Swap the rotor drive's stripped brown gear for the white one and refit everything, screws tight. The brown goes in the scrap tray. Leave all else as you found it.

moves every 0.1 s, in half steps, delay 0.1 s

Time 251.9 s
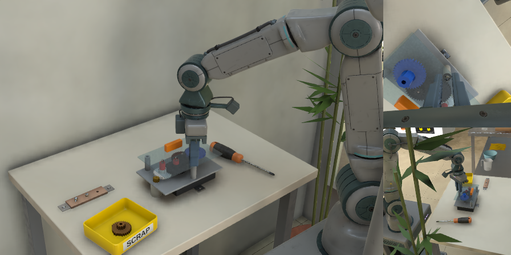C530 R509674509500600500516500401015e584576481

R500500500500394500500
R500500500500394502500
R500500500500394502500
R500500500500394500500
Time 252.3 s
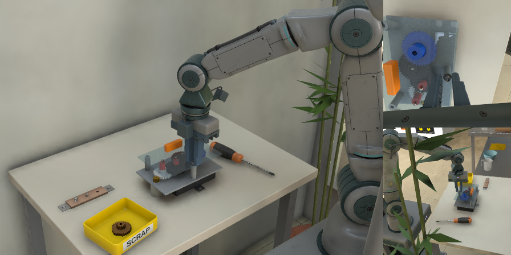C530 R509674509500600500581500441015e584576482

R500500500500394500500
R500498500500394500500
R500498500500394500500
R500500500500394500500
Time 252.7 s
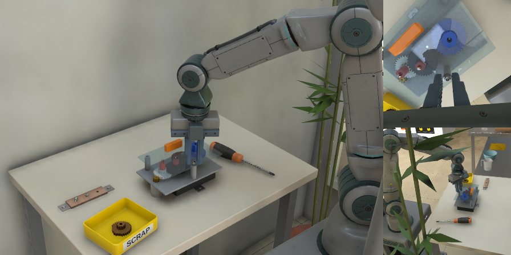C530 R509673509500600500599500515015e585576483

R500500500498394500500
R500500502498394500500
R500500502500394502500
R500500500500394502500
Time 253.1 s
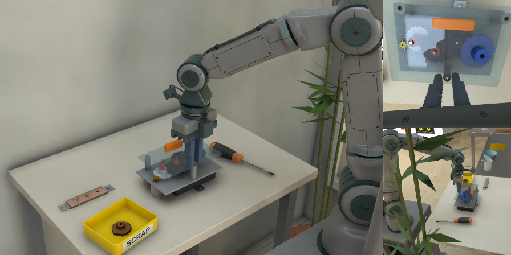C530 R509674509500600500559500581015e585576483

R502500500500394500500e499500494
R500500500500394500500
R500500498500394500500
R500498502500394502500
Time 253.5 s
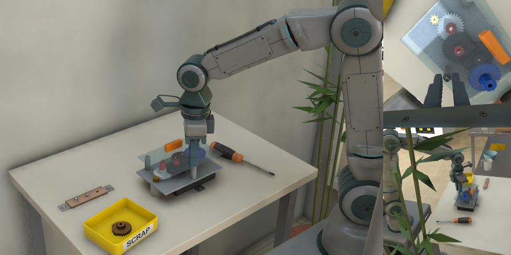C530 R509674509500600500485500599015e585576483

R500500500500394502500
R500500500500394500500
R500500500500394500500
R500500502500394500500
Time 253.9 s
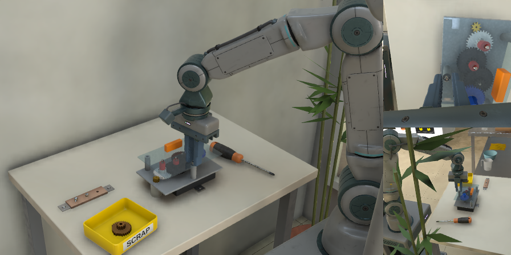C530 R509673509500600500420500559015e585576483

R502500500500394500500
R500500500500396500500
R500500500500394500500
R500498500500402502500
